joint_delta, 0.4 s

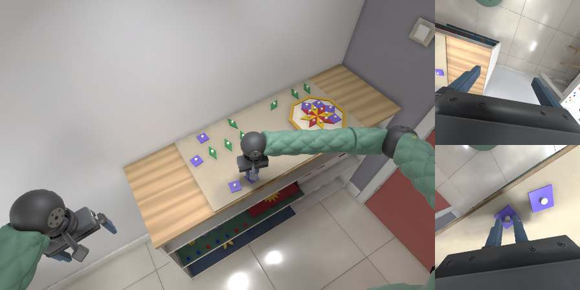R joints 46 42 -62 113 59 -98 84, 661 -155 38, 0 0 -100, 38 92 -1, 23. L joints 82 72 -75 122 92 -97 50, 626 397 323, 0 0 -100, 0 100 0, 110. Torso joints 800. Base. Camera 264 186 990, 51 -26 -82, -55 -83 -8

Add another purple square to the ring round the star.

R495499497495492506498500 B500500500
